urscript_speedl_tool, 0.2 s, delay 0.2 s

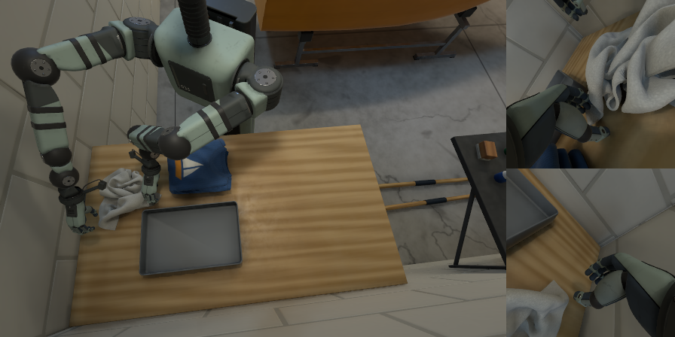R -523 870 126, 0 100 -3, -7 -3 -100, 33, tips 13 17 105, 17 62 105, 3 63 105, -10 63 102. L -368 965 257, -2 100 -6, 16 6 99, 47, tips 12 -10 105, 18 -69 105, 3 -69 105, -11 -70 102. Base. Camera 982, 3 94 35, 100 -3 0

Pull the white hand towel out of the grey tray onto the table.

speedl(in_tool([0.000, 0.000, 0.000, 0.00, 0.00, 0.00]), a=5) # right
rq_move(149) # right
set_thumb([0.000, 0.000, 0.000]) # right
set_index([0.000, 0.000, 0.000]) # right
set_middle([0.000, 0.000, 0.000]) # right
set_ring([0.000, 0.000, 0.000]) # right
speedl(in_tool([0.000, 0.000, 0.006, 0.00, 0.00, 0.00]), a=5) # left
rq_move(106) # left
set_thumb([0.000, 0.000, 0.000]) # left
set_index([0.000, 0.000, 0.000]) # left
set_middle([0.000, 0.000, 0.000]) # left
set_ring([0.000, 0.000, 0.000]) # left
set_base([0.000, 0.000, 0.00])
